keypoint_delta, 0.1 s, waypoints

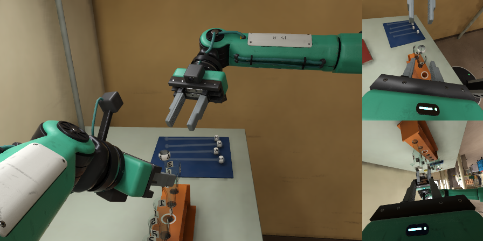R -9 246 546, -39 50 -77, 89 -1 -46, 36. L -52 304 452, 50 57 66, 80 0 -60, 39. Camera 449, -2 41 91, 100 4 0

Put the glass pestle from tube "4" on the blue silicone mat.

R489510477501500501502501502 L515522519499500502498500501
